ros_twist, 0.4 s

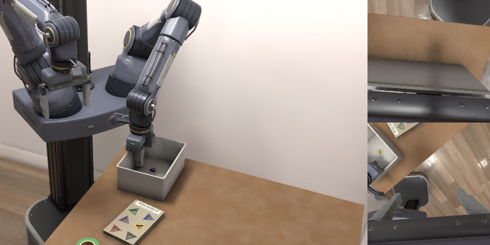R 398 -268 290, 0 0 -100, 0 -100 0, 110. L 416 -34 24, 0 0 -100, -56 83 0, 0. Camera 1614 -836 1077, -66 54 -53, 60 80 6

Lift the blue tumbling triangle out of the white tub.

right_twist: {linear: {x: 0.000, y: 0.000, z: 0.000}, angular: {x: 0.00, y: 0.00, z: 0.00}}
right_gripper: {position: 0.110}
left_twist: {linear: {x: 0.010, y: 0.006, z: 0.000}, angular: {x: 0.00, y: 0.00, z: 0.00}}
left_gripper: {position: 0.000}
